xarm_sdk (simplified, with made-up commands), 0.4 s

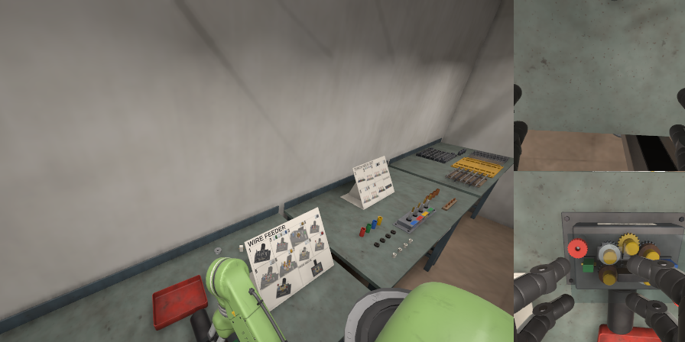R 389 -171 212, 0 0 -100, 0 100 0, 47, tips 18 -32 147, 18 31 147, -18 31 147, -18 -31 147. L 468 309 222, 0 0 -100, 0 -100 0, 126, tips 18 74 147, 18 -74 147, -18 -74 147, -18 74 147. Base. Head -35 26. Camera 111 -55 872, 73 -51 -45, -57 -82 0
right.set_servo_cartesian([389.0, -171.0, 211.7, 179.9, 0.0, 180.0])
right.set_gripper_position(317)
right.move_thumb(18.4, -31.5, 146.5)
right.move_index(18.4, 31.5, 146.7)
right.move_middle(-18.4, 31.5, 146.7)
right.move_ring(-18.4, -31.5, 146.6)
left.set_servo_cartesian([468.2, 309.0, 221.6, -180.0, 0.1, 0.0])
left.set_gripper_position(850)
left.move_thumb(18.4, 74.0, 146.6)
left.move_index(18.4, -74.1, 146.5)
left.move_middle(-18.4, -74.1, 146.5)
left.move_ring(-18.4, 74.1, 146.5)
base.move(0.0, 0.0, 0.0)
head.move(-34.8, 26.3)

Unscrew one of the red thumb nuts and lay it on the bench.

right.set_servo_cartesian([388.0, -170.8, 211.8, 180.0, 0.0, 180.0])
right.set_gripper_position(319)
right.move_thumb(18.4, -31.5, 147.1)
right.move_index(18.4, 31.8, 145.9)
right.move_middle(-18.4, 31.8, 145.9)
right.move_ring(-18.4, -31.8, 145.9)
left.set_servo_cartesian([468.0, 309.4, 221.5, -180.1, 0.0, 0.0])
base.move(35.8, -19.9, -1.1)
